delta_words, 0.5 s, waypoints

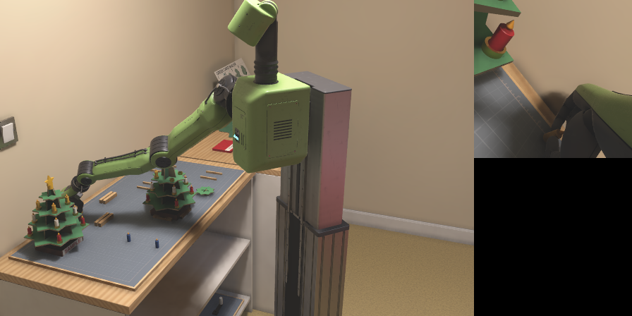R -621 927 1723, 6 97 25, -97 0 24, 1, tips 18 34 106, 19 57 108, 6 44 68, -10 40 60. Base. Camera 949, 0 38 92, 100 1 0

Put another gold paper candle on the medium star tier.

R right 29 up 70 near 22 tipaway 4 ccw 1 tipleft 1 close 1t500502499i501497498m500501497r500502498 B500500500
